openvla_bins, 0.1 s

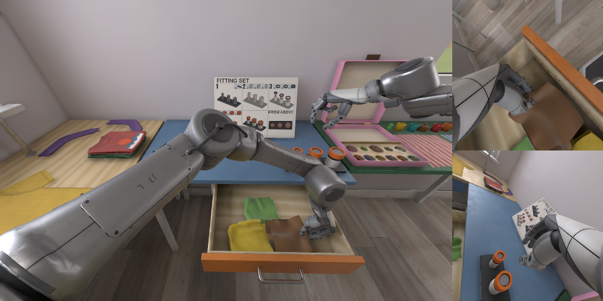R 333 -99 587, -18 66 73, -74 -58 34, 26, tips 15 30 134, 25 72 135, 7 72 135, -10 44 71. L 267 282 569, -44 68 59, -89 -41 -20, 0, tips 18 -45 132, 25 -61 134, 6 -60 134, -11 -47 61. Base. Head 0 38. Camera 1254, 0 -79 -62

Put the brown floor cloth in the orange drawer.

128 128 128 128 128 128 63 128 128 128 128 128 128 128 128 128 128 128 128 128 128 128 128 128 128 1 128 127 128 128 128 128 128 128 128 128 128 128 128 128 128 128 128
